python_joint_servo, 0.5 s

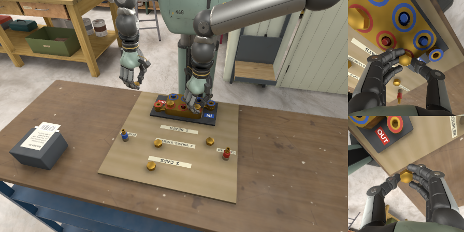R joints 127 37 -127 137 -62 8 -152, 386 -185 121, 4 -2 -100, 90 -43 5, 22, tips 0 -20 145, 23 12 145, 0 20 147, -23 13 145. L joints 107 24 -112 121 -69 5 135, 420 81 74, 1 -1 -100, -64 77 -1, 22, tips 0 18 144, 23 -12 144, 0 -21 147, -23 -14 145. Torso joints 743. Base. Camera 1013 140 618, -68 -18 -71, -24 97 -2
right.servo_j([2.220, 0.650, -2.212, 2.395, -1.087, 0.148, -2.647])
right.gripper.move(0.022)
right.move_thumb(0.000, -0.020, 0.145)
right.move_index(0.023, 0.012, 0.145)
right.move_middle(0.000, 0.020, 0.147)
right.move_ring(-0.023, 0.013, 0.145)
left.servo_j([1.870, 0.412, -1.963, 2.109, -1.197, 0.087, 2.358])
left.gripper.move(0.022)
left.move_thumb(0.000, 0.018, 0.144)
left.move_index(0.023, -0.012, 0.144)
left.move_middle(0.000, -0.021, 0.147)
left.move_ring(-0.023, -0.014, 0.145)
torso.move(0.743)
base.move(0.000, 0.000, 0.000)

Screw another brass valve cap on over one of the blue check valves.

right.servo_j([2.218, 0.649, -2.213, 2.397, -1.086, 0.143, -2.644])
right.gripper.move(0.007)
right.move_thumb(0.000, -0.014, 0.143)
right.move_index(0.023, 0.013, 0.145)
right.move_middle(0.000, 0.009, 0.144)
left.servo_j([1.937, 0.384, -2.048, 2.109, -1.110, 0.119, 1.231])
left.gripper.move(0.007)
left.move_thumb(0.000, 0.007, 0.140)
left.move_index(0.023, -0.011, 0.144)
left.move_middle(0.000, -0.007, 0.143)
left.move_ring(-0.023, -0.013, 0.145)
torso.move(0.744)
